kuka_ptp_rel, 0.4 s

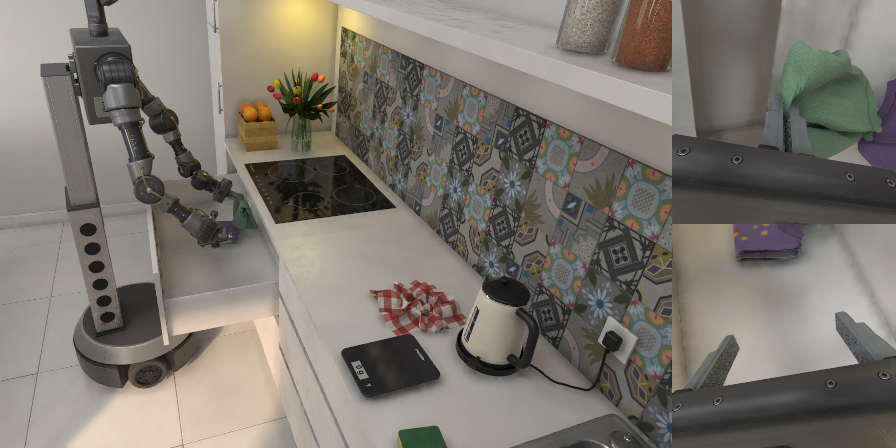R joints 0 21 7 51 -67 -12 -43, 353 -286 195, 27 67 -70, 96 -23 16, 110. L joints 35 -5 -134 26 26 -35 20, 554 41 201, 83 -20 -52, -51 12 -85, 5. Torso joints 943. Base. Camera -61 -2059 1323, 42 76 -50, 89 -45 6

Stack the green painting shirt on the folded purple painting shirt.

R: PTP_REL {A1 -0.15, A2 -0.06, A3 0.09, A4 0.52, A5 -0.04, A6 -0.24, A7 0.32}
L: PTP_REL {A1 -1.19, A2 2.83, A3 7.28, A4 5.22, A5 -1.02, A6 1.53, A7 -7.18}
L: GRIP(4.2)
